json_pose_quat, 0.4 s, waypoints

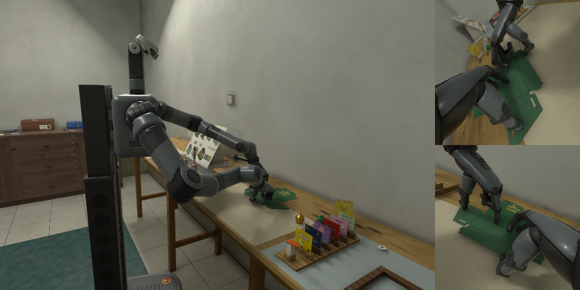R 586 -114 10, -1 35 -94, 97 24 8, 32, tips 18 13 109, 27 79 111, 6 44 75, -13 40 67. L 620 -3 16, 1 -1 -100, -33 94 -1, 60, tips 18 6 123, 28 -98 125, 6 -44 74, -13 -40 65. Base. Camera 111 -1161 518, 24 95 -21, 97 -24 2
{"right": {"position": [0.586, -0.114, 0.010], "rotation": [0.112, -0.602, -0.779, -0.138], "gripper": 0.032, "thumb": [0.018, 0.013, 0.109], "index": [0.027, 0.079, 0.111], "middle": [0.006, 0.044, 0.075], "ring": [-0.013, 0.040, 0.067]}, "left": {"position": [0.620, -0.003, 0.016], "rotation": [0.004, -0.166, 0.986, -0.004], "gripper": 0.060, "thumb": [0.018, 0.006, 0.123], "index": [0.028, -0.098, 0.125], "middle": [0.006, -0.044, 0.074], "ring": [-0.013, -0.040, 0.065]}, "base": [0.000, 0.000, 0.000]}

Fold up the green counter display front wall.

{"right": {"position": [0.606, -0.110, 0.028], "rotation": [0.111, -0.597, -0.782, -0.141], "gripper": 0.028, "thumb": [0.019, 0.017, 0.107], "middle": [0.006, 0.044, 0.076], "ring": [-0.013, 0.040, 0.068]}, "left": {"position": [0.616, -0.001, 0.000], "rotation": [0.000, -0.161, 0.987, 0.003], "gripper": 0.059, "thumb": [0.017, 0.005, 0.124], "index": [0.028, -0.097, 0.125], "middle": [0.006, -0.044, 0.073]}}
